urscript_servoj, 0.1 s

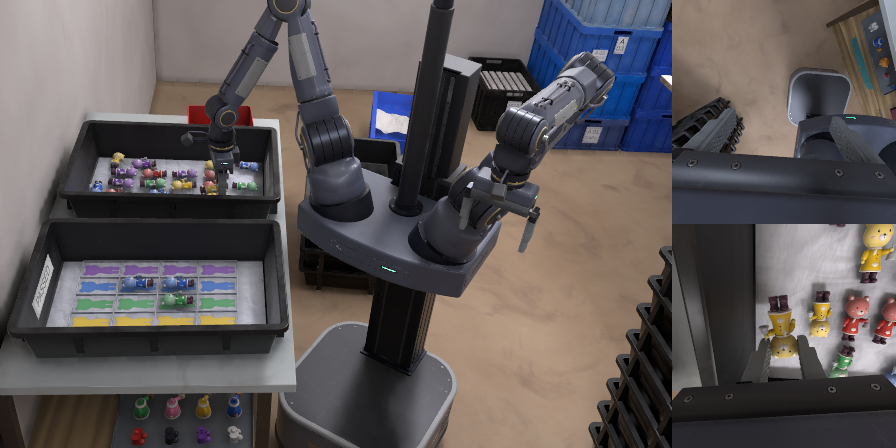R joints -45 -16 -107 131 -46 34 16, 145 -459 90, 0 -1 -100, -71 -71 1, 30. L joints -17 -13 -11 103 -22 91 6, 300 301 376, 0 0 -100, 0 -100 0, 110. Torso joints 518. Base. Camera 1458 532 1184, -73 -35 -59, -50 86 9
servoj([-0.7770, -0.2716, -1.8634, 2.2843, -0.8004, 0.5872, 0.2843]) # right
rq_move(185) # right
servoj([-0.2982, -0.2193, -0.1923, 1.8023, -0.3904, 1.5948, 0.1098]) # left
rq_move(0) # left
set_torso([0.518])
set_base([0.000, 0.000, 0.0000])

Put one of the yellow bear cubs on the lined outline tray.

servoj([-0.4761, -0.2179, -1.5267, 2.2694, -0.6480, 0.6664, 0.0533]) # right
rq_move(203) # right
set_base([0.000, 0.000, 0.0002])
